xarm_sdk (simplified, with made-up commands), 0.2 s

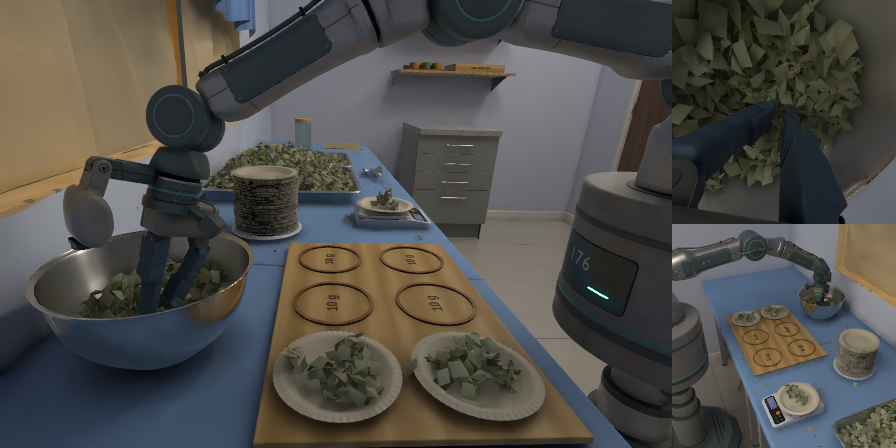R 831 83 64, 21 22 -95, 67 68 30, 12. Base. Camera 617 531 342, -6 -94 -33, -100 5 3
arm.set_servo_cartesian([830.8, 83.4, 63.6, 162.3, -0.1, 135.6])
arm.set_gripper_position(111)
base.move(0.0, 0.0, 0.0)

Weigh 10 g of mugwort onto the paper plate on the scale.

arm.set_servo_cartesian([834.2, 82.0, 87.5, 159.2, 1.9, 130.4])
arm.set_gripper_position(110)
base.move(0.1, -0.2, 0.0)
